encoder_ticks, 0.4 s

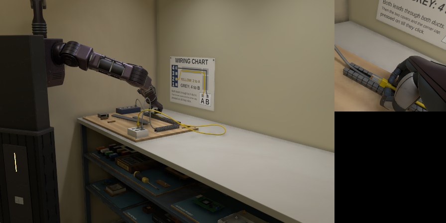R joints 43 64 -66 85 41 -35 80, 546 -366 880, 20 31 -93, 84 -55 0, 4, tips 15 24 91, 16 47 92, 6 36 62, -9 34 56, -18 33 50. Torso joints 736. Base. Camera -1242 -1100 1287, 92 33 -20, 34 -94 0
2543,2781,1294,3011,2520,1654,2957,4,15,24,91,16,47,92,6,36,62,-9,34,56,-18,33,50,736,0,0,2048

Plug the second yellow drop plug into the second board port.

2543,2781,1294,3011,2520,1654,2958,0,16,31,88,17,41,88,6,36,59,-9,34,53,-17,33,48,736,0,0,2048
